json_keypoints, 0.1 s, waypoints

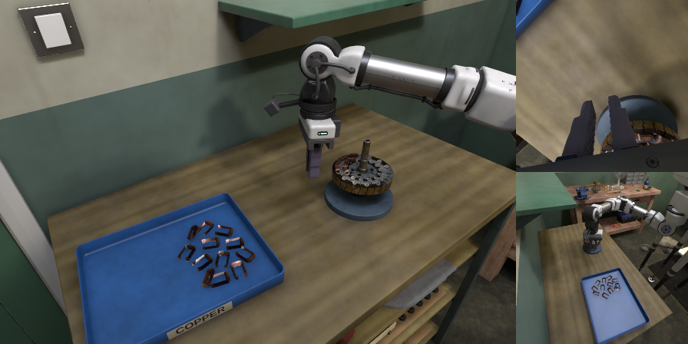R 728 45 119, -7 4 -100, 98 -19 -7, 17. Base. Camera 202 284 522, 79 -18 -58, -26 -97 -5
{"arm": {"points": [735.7, 39.5, 239.0, 710.1, 48.4, 120.6, 745.8, 41.3, 118.0]}, "base": [0.0, 0.0, 0.000]}

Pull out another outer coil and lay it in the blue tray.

{"arm": {"points": [770.1, -45.7, 249.7, 757.3, -40.2, 129.1, 793.4, -45.5, 130.6]}, "base": [0.0, -0.1, 0.000]}
